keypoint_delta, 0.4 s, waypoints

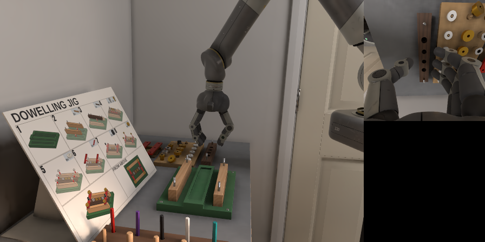R 106 308 1052, -3 100 4, -97 -4 25, 43, tips 0 -37 176, 30 29 178, 0 29 178, -30 30 178. Base. Camera 1243, 0 23 97, 100 -2 0

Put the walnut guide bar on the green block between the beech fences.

R501518507491500498505500490t500504499i500499500m500499500r500498500 B500500500
